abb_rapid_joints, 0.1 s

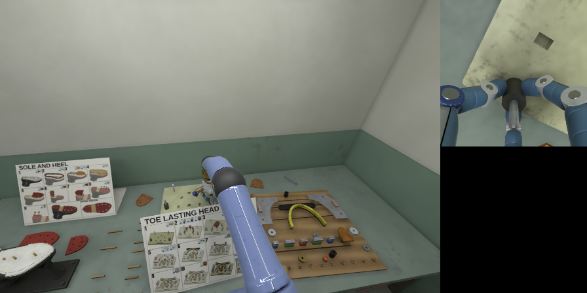R joints -11 63 -6 62 6 56 4, 656 83 39, -1 0 -100, 100 1 -1, 17, tips 0 -17 145, 15 9 145, -14 8 144. Torso joints 584. Base. Camera 28 137 807, 82 -14 -56, -16 -99 0
MoveAbsJ [-10.8,63.1,-5.8,61.7,6.4,55.9,4.2], vmax, fine, tool0;
g_MoveTo 17.2;
Set_thumb [0.0,-16.7,145.0];
Set_index [15.1,8.7,144.8];
Set_middle [-13.7,7.8,144.4];
Set_torso [583.8];
Set_base [0.0,0.0,0.0];

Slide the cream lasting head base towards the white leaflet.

MoveAbsJ [-11.0,61.5,-5.8,64.6,6.5,54.5,4.2], vmax, fine, tool0;
g_MoveTo 20.4;
Set_thumb [0.0,13.3,126.0];
Set_index [-19.9,-11.4,114.8];
Set_middle [19.3,-11.2,115.4];
Set_base [-0.1,0.0,0.0];
